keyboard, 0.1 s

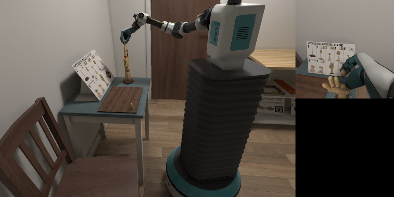R -188 308 1442, -16 81 -56, -96 -1 27, 9, tips 16 33 124, 24 57 125, 6 58 125, -10 43 56, -22 41 51. Base. Camera 1366, -1 50 87, 100 2 0

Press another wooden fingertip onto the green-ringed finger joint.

> d1 f7 x9
